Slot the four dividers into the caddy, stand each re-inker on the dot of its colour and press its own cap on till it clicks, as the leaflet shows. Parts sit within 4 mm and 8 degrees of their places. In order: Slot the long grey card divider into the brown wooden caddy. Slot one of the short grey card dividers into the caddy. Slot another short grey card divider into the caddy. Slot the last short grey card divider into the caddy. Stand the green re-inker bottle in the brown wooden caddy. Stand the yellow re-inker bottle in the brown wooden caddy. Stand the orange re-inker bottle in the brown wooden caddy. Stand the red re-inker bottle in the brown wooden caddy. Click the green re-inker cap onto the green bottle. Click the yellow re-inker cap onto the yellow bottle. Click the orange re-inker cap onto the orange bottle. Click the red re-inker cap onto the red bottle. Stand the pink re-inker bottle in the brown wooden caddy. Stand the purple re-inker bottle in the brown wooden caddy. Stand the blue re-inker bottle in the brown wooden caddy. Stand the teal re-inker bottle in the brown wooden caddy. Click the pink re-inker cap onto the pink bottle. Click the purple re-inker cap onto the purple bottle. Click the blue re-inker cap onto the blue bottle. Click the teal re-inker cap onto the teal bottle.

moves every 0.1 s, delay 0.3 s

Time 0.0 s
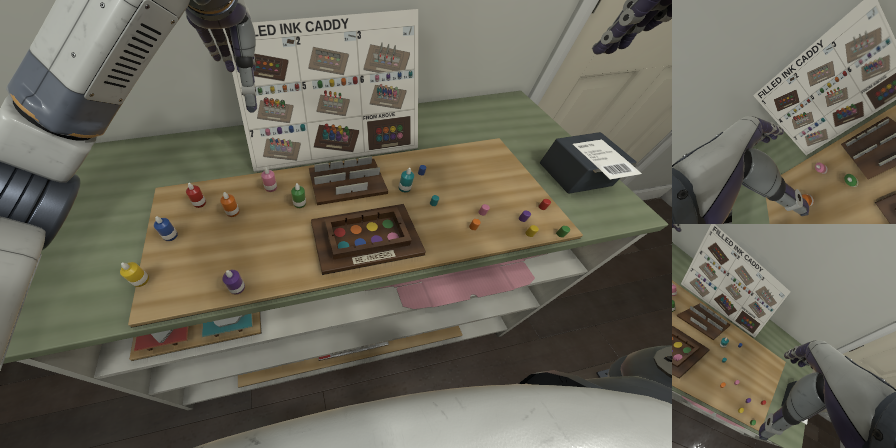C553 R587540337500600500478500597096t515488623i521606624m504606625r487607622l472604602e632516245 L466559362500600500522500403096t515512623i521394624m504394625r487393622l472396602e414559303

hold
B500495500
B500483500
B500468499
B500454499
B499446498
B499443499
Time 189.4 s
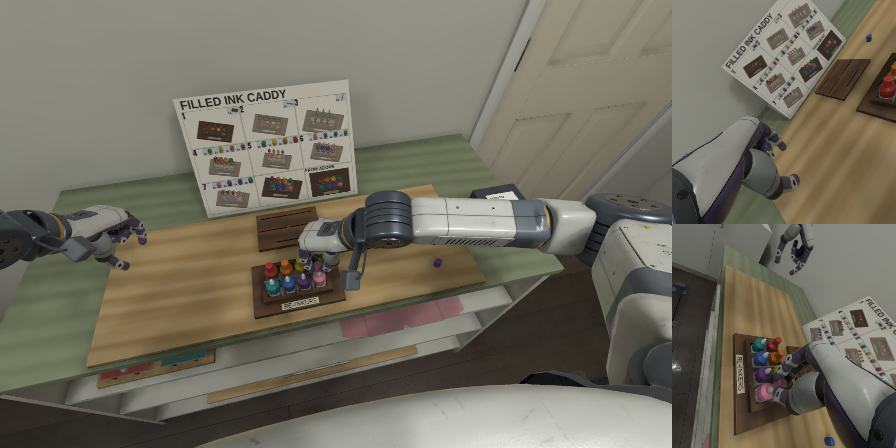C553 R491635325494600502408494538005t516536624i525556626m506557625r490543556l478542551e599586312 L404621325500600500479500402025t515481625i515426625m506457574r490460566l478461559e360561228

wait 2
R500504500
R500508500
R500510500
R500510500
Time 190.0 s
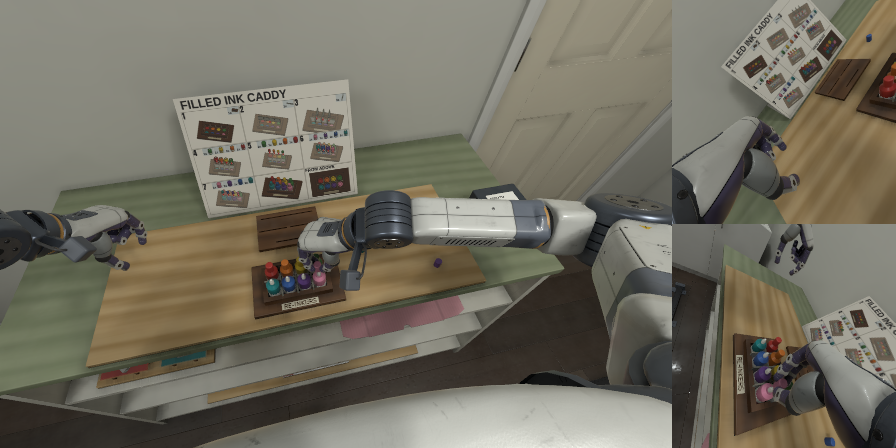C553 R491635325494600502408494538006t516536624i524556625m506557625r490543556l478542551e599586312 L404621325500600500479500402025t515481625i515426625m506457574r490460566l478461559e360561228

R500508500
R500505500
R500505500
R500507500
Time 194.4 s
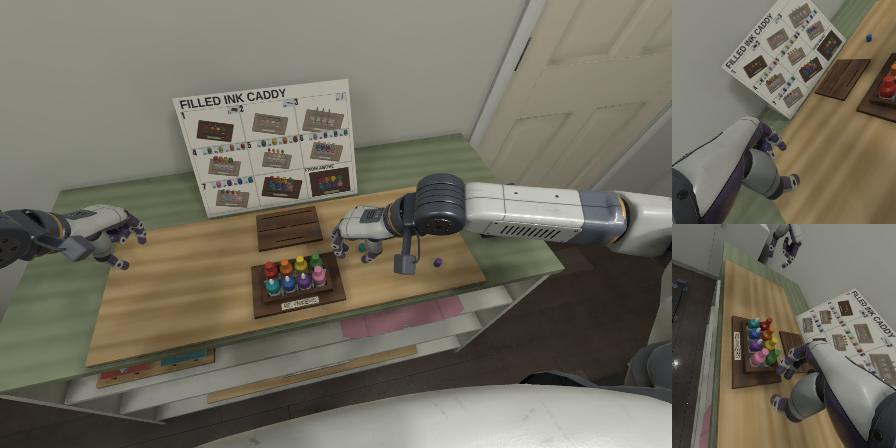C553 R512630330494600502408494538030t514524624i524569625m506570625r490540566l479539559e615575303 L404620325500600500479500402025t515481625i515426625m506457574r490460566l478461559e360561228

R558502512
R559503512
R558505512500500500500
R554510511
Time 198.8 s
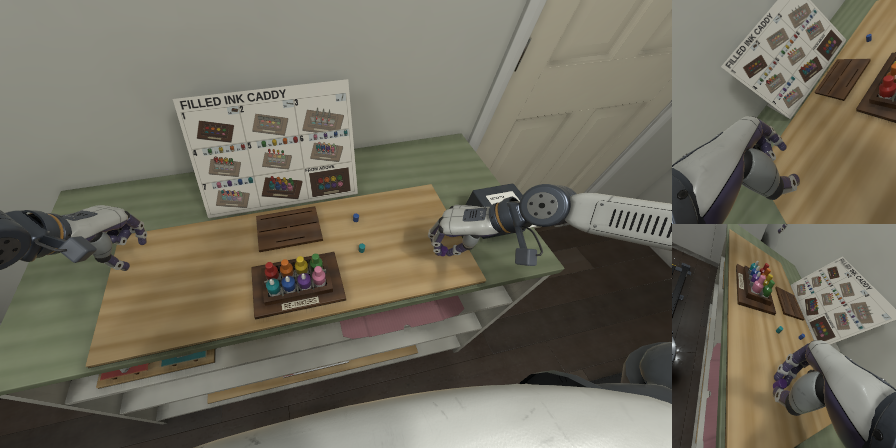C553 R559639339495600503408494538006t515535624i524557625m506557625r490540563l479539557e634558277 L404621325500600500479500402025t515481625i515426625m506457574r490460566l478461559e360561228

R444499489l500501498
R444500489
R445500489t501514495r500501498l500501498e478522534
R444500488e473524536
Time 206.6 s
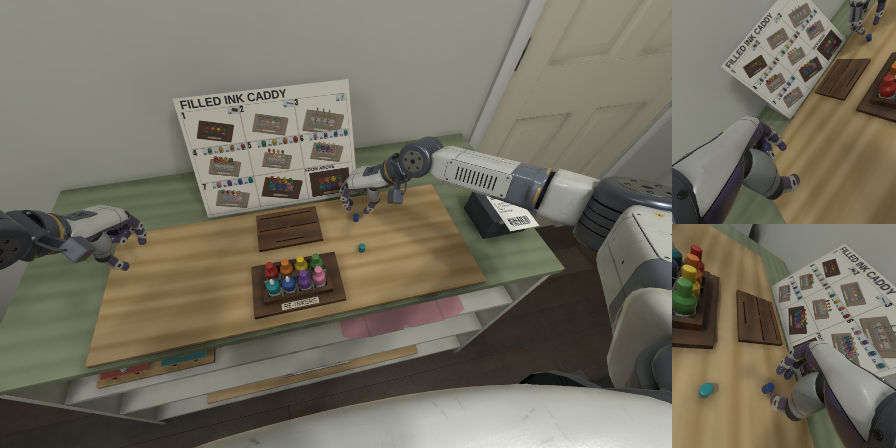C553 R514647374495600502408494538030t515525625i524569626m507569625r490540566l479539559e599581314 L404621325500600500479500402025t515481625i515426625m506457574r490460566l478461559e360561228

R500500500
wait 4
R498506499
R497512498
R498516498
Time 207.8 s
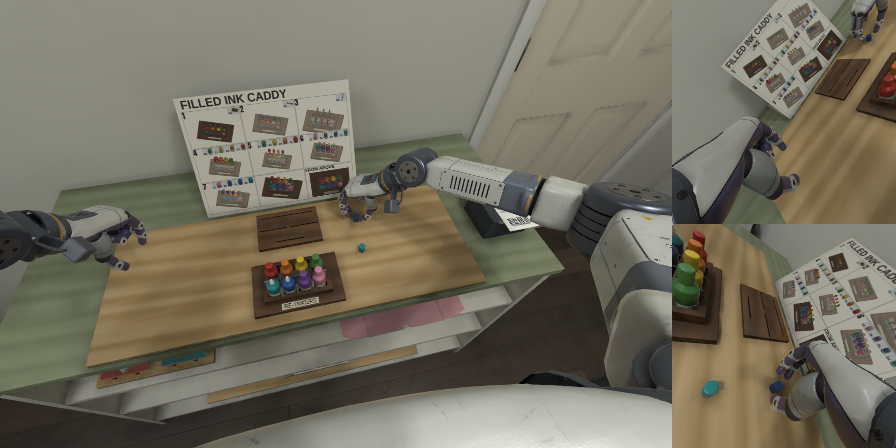C553 R513653374495600502408494538030t515525625i524569626m507569625r490540566l479539559e598583314 L404621325500600500479500402025t515481625i515426625m506457574r490460566l478461559e360561228

Rt500506500i500494500m500495500
hold
Rt500506500i500494500m500494500
Rt500505500i500494500m500494500
Rt500505500i500494500m500494500
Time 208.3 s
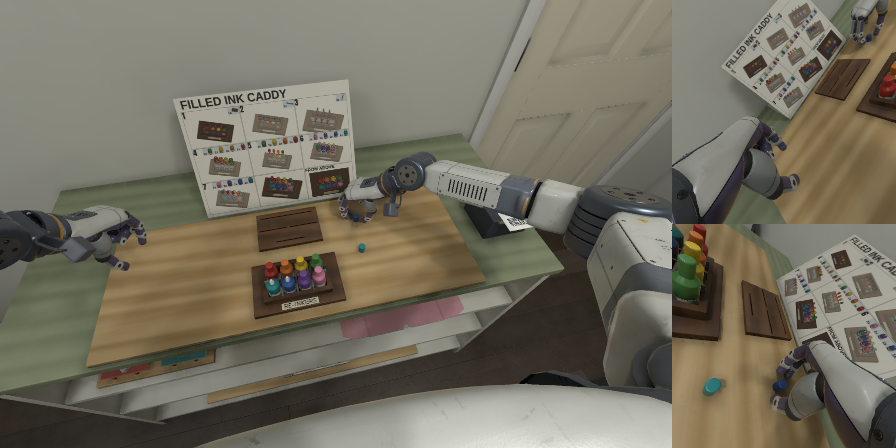C553 R513654373495600502408494538028t515526625i524568626m507569625r490540566l479539559e597584314 L404621325500600500479500402025t515481625i515426625m506457574r490460566l478461559e360561228

Rt500505500i500494500m500494500
Rt500505500i500494500m500494500
Rt500500499i499493500m500499500
Rt500508497i499496498m499497498
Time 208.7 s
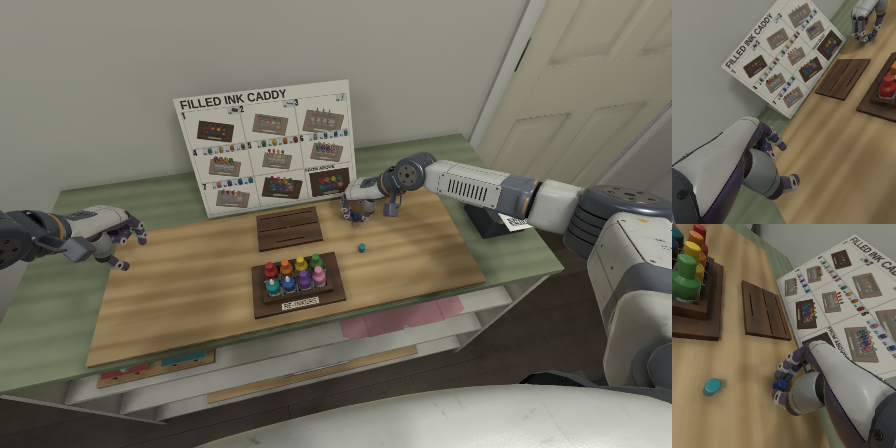C553 R513654373495600502408494538012t515533625i524560626m507561626r490540566l479539559e597584314 L404621325500600500479500402025t515481625i515426625m506457574r490460566l478461559e360561228

Rt501515495i498494497m499494497r500500497l500500498
R500499500t502519493i498495496m499493496
R500491500t502514496i498495498m500494497r500500497l501500497
R500479500r500500497
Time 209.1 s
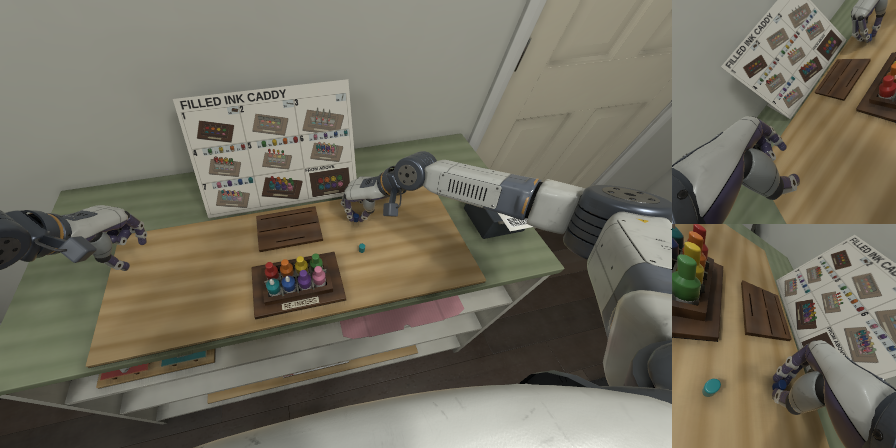C553 R513654373495600502408494538008t515533625i524555627m506558626r490540566l479539559e597584314 L404621325500600500479500402025t515481625i515426625m506457574r490460566l478461559e360561228

R500465500t501511496i499493497l501501498
R499457499t501512496i499492497r500500497l500500498
R493455491e509479503
R486461481t501513496r500500497l500500498
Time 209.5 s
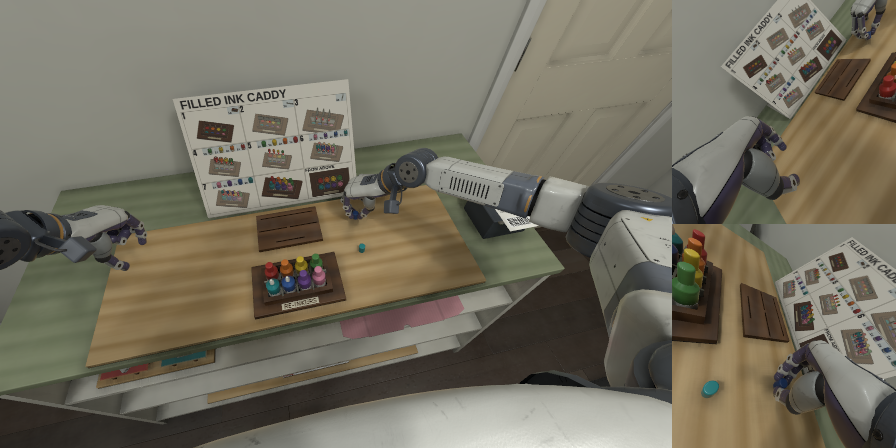C553 R513651373495600502408494538006t515536624i524557626m506558625r490540562l479539556e598583314 L404621325500600500479500402025t515481625i515426625m506457574r490460566l478461559e360561228

R477477469
R471490461t502515495i498492497m500492497r500501498l500501498
R468499456t502516494m499492496l500501498
R467500456t502518494i498491497m499491496r499501498
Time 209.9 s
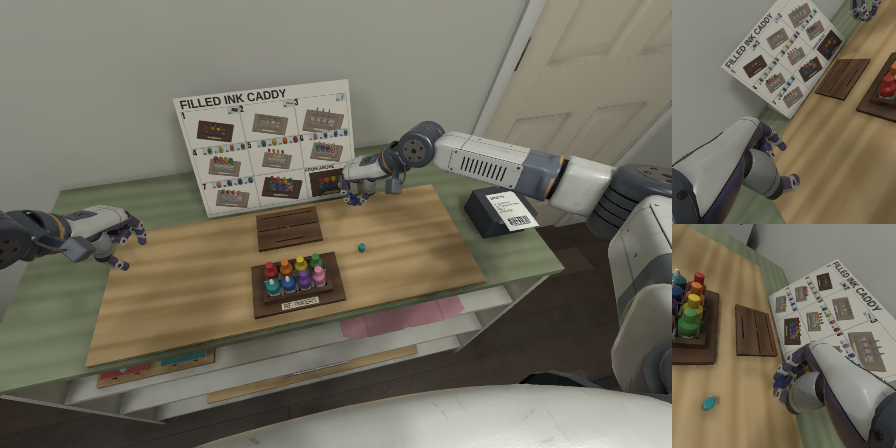C553 R510634370495600503408494538006t515536624i524556625m506558625r490540559l479539554e602575314 L404621325500600500479500402025t515481625i515426625m506457574r490460566l478461559e360561228

R467500455r499501499l500501499
R466500456t502517494
R467500456
R467500456r500502499
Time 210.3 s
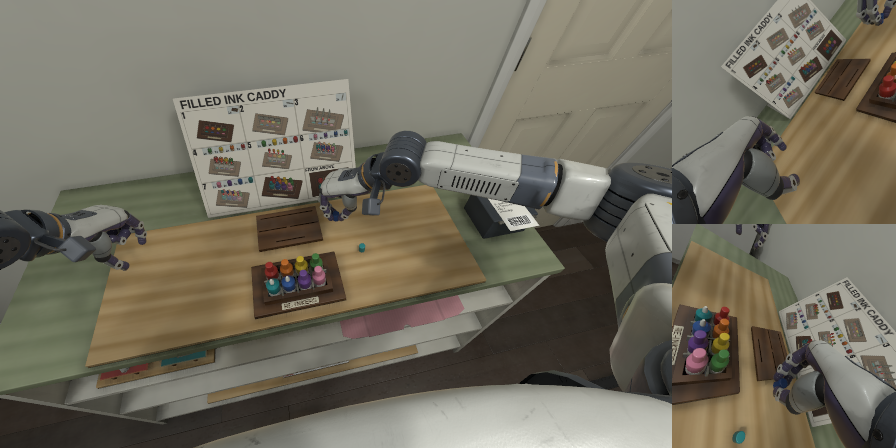C553 R498631354495600503408494539005t515536624i524556625m506557625r490541557l479541552e600576315 L404621325500600500479500402025t515481625i515426625m506457574r490460566l478461559e360561228

R468500457e475515507
R470502460e473515506
R477505469
R485509480
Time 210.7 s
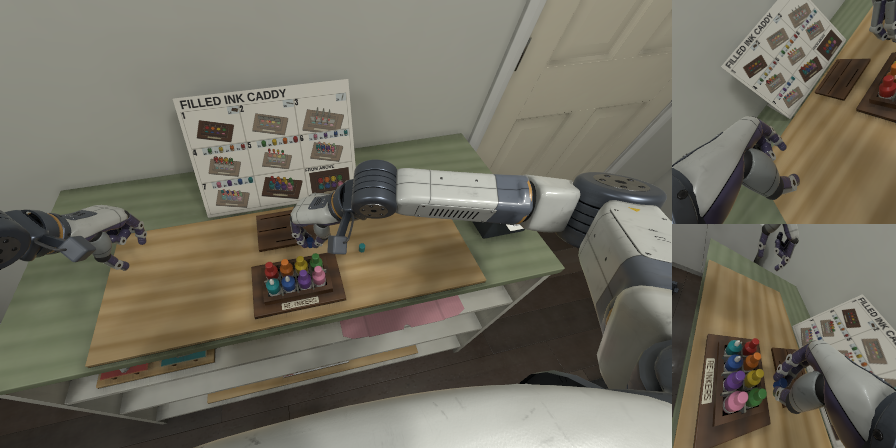C553 R485631336495600503408494538005t515537624i525556626m506557625r490542556l478541551e592583317 L404621325500600500479500402025t515481625i515426625m506457574r490460566l478461559e360561228

R493508491
R498505497
hold
R500500499
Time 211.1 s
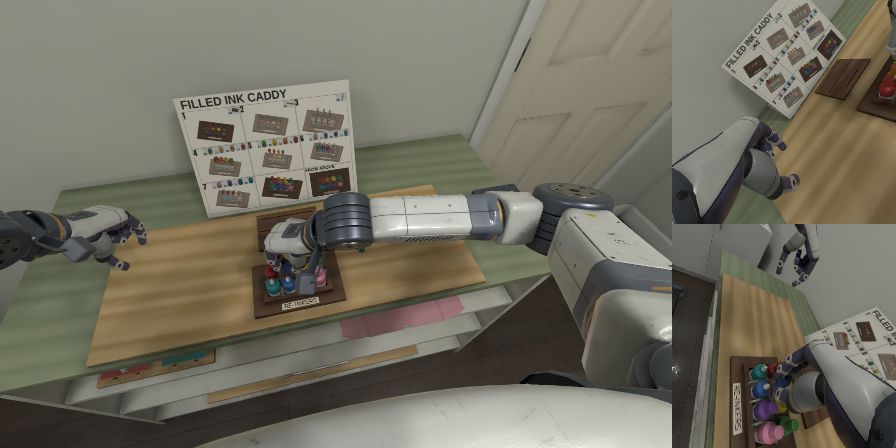C553 R475633323495600503408494538005t515537624i525556626m506557625r490543556l478541551e584589319 L404621325500600500479500402025t515481625i515426625m506457574r490460566l478461559e360561228

Rt501517494i497490496
hold
hold
hold
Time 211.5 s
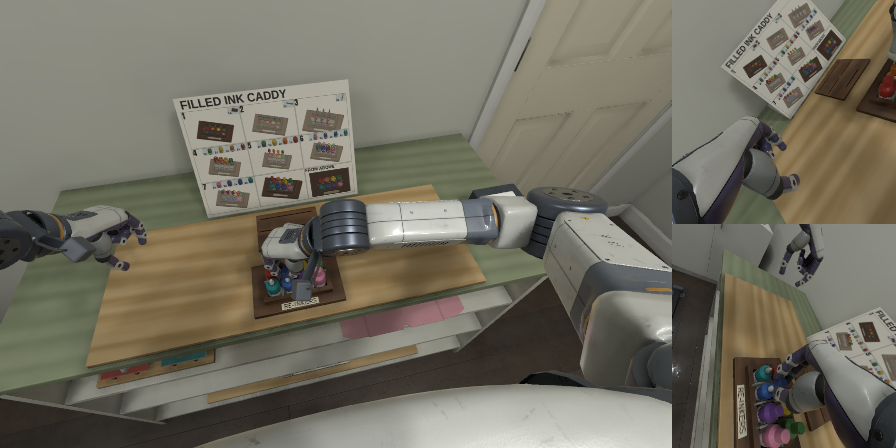C553 R475635322495600502408494538005t515537624i525556626m506557625r490543556l478541551e583590318 L404621325500600500479500402025t515481625i515426625m506457574r490460566l478461559e360561228

hold
R500504500
R501508499
R501511499
R501510500
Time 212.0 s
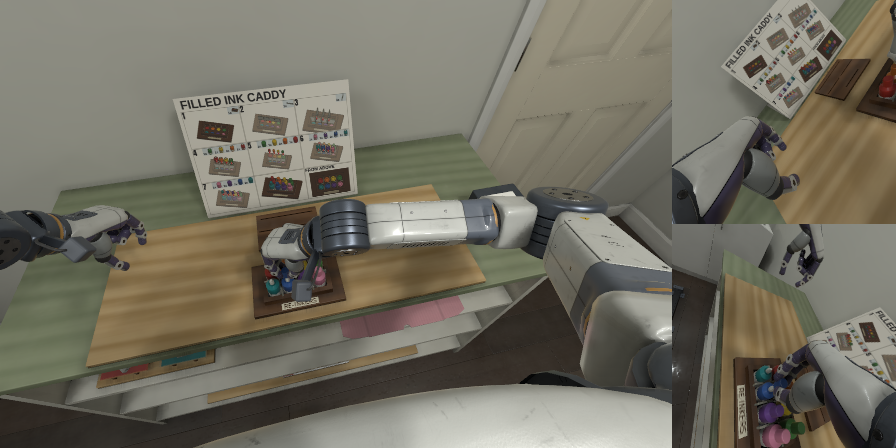C553 R475634322495600502408494538005t515536624i524556625m506557625r490543556l478541551e583590318 L404621325500600500479500402025t515481625i515426625m506457574r490460566l478461559e360561228

R500508500
R500505500
R499505500
R500506500
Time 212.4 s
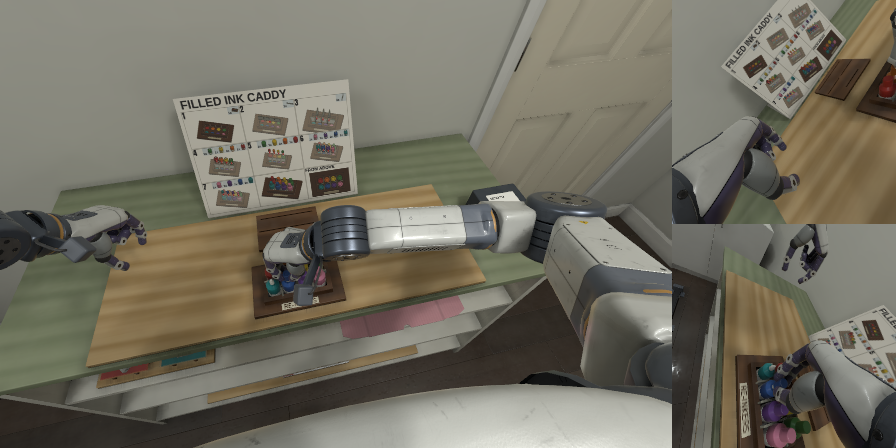C553 R475638321495600502408494538005t515536624i524556625m506557625r490543556l478541551e583591317 L404621325500600500479500402025t515481625i515426625m506457574r490460566l478461559e360561228

R500508500
R501510500
R500510500
R501508500
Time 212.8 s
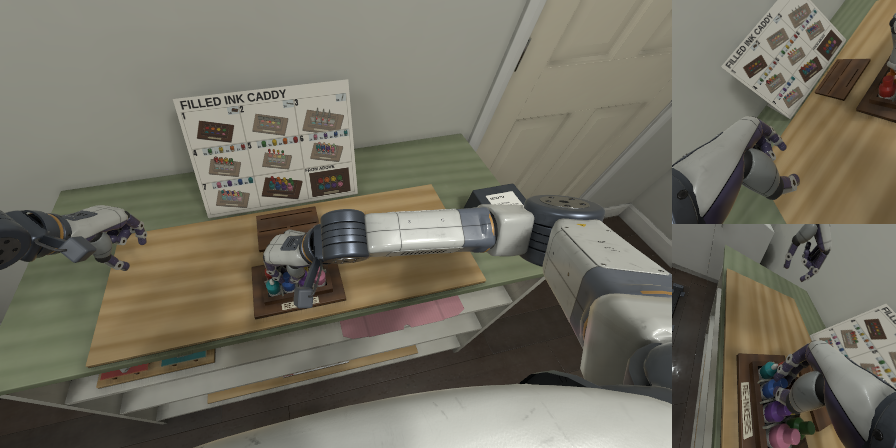C553 R475640322494600503408494538005t515536624i524556625m506557625r490543556l478541551e583592317 L404621325500600500479500402025t515481625i515426625m506457574r490460566l478461559e360561229

R501504500
R501498501
R500494501
R500491500
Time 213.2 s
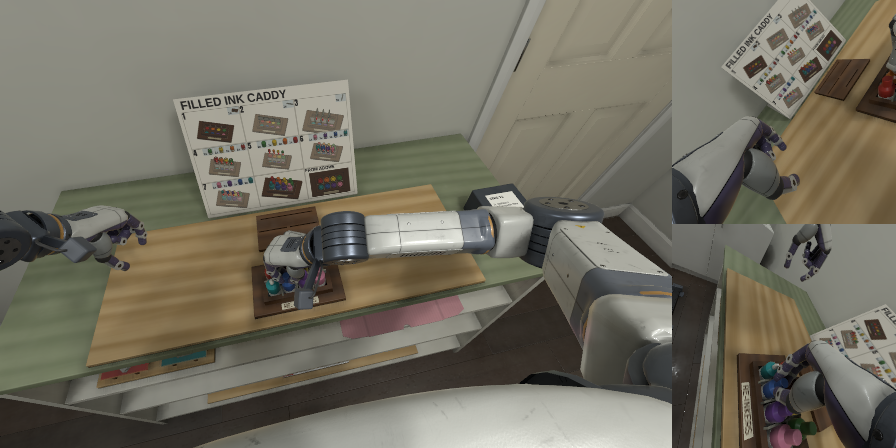C553 R474640322494600503408493538005t514536624i524556625m505557625r490543556l478541551e583593317 L404621325500600500479500402025t515481625i515426625m506457574r490460566l478461559e360561229

R500491499
hold
hold
R500500501
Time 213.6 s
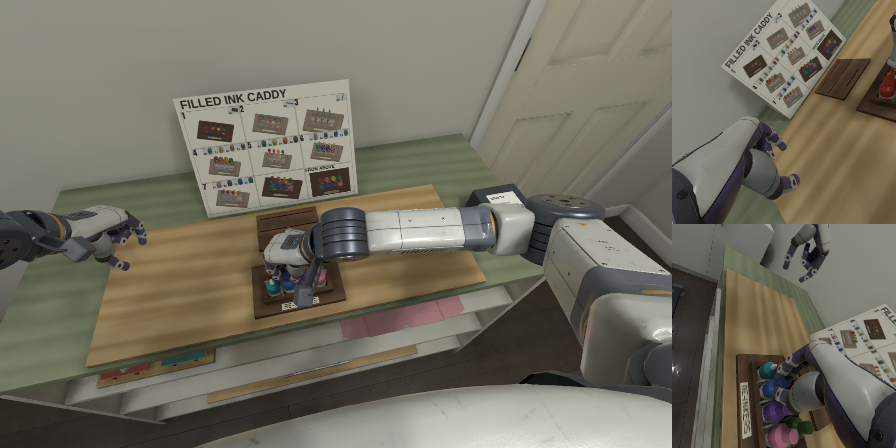C553 R475638321495600502408494538005t514536624i524556625m505557625r490543556l478541551e583592317 L404621325500600500479500402025t515481625i515426625m506457574r490460566l478461559e360561228

hold
hold
hold
R500503500
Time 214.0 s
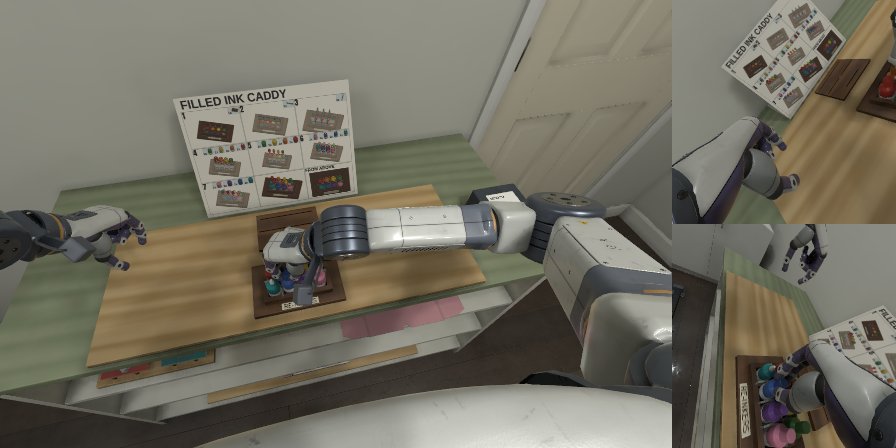C553 R475637321495600502408494538005t514536624i524556625m505557625r490543556l478541551e583591317 L404621325500600500479500402025t515481625i515426625m506457574r490460566l478461559e360561228

R500506500
R500509500
R500508500t501513495i498492497m500494497
Rt500504499i499497499m500498499
Rt500499500i500501500m500501500
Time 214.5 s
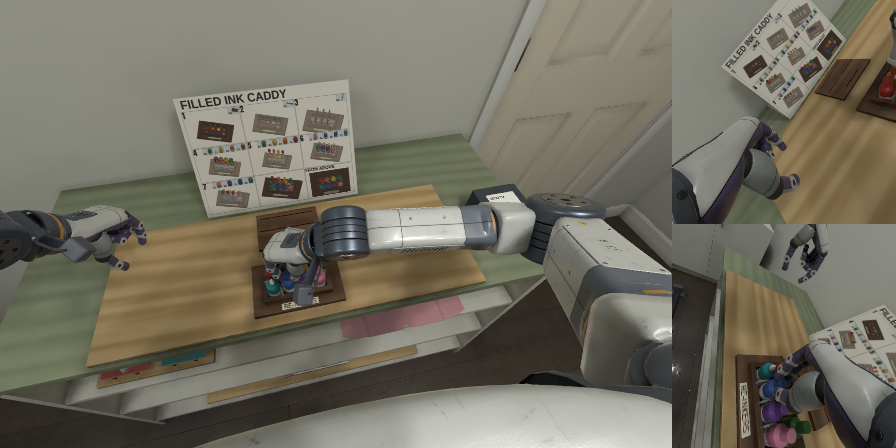C553 R475638322495600502408494538005t514536624i524556625m505557625r490543556l478541551e583592317 L404621325500600500479500402025t515481625i515426625m506457574r490460566l478461559e360561228

Rt500497500i500503500m500503500
R500502500t500496500i500505500m500505500
hold
hold
